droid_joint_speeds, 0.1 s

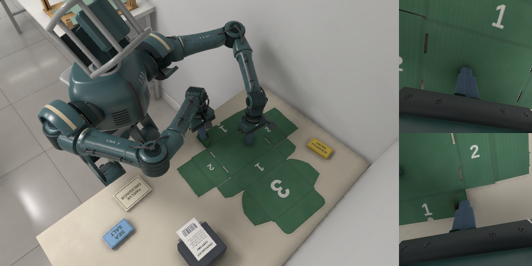R joints 93 -13 -95 93 82 -89 123, 323 149 67, 20 -3 -98, -28 -96 -3, 0. L joints 97 60 -111 103 93 -61 24, 476 271 16, 14 -18 -97, -31 -94 13, 0. Torso joints 362. Base. Camera 683 -414 1046, -32 47 -82, 81 59 3

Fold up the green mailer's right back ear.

[-0.08, 0.42, -0.13, 0.13, -0.03, -0.03, -0.27, 1.00, -0.08, -0.03, -0.03, -0.04, -0.05, 0.09, 0.00, 1.00, 0.042, 0.000, 0.000, 0.00]
